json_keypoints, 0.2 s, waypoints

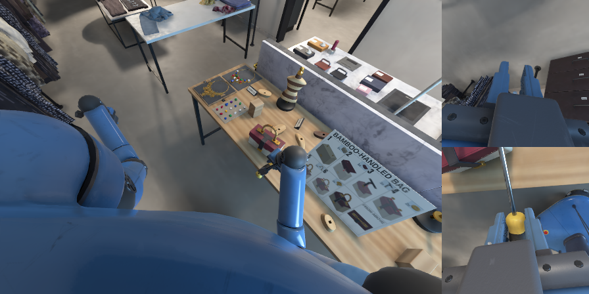R 452 -112 1048, 31 9 -95, -52 -82 -24, 27. L 415 708 1050, 20 30 -93, -94 -20 -27, 20. Base. Head 18 60. Camera 94 17 1719, 47 16 -87, 31 -95 0
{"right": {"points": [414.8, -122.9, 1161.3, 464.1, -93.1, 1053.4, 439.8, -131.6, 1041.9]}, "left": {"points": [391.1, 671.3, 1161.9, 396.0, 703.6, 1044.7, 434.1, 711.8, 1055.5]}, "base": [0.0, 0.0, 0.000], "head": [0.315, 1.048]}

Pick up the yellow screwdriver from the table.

{"right": {"points": [417.0, -123.3, 1162.8, 461.1, -100.3, 1053.2, 450.4, -116.2, 1047.4]}, "left": {"points": [390.8, 664.6, 1161.0, 395.7, 694.0, 1042.7, 436.2, 703.8, 1054.8]}, "base": [-0.1, 0.6, 0.000], "head": [0.313, 1.047]}
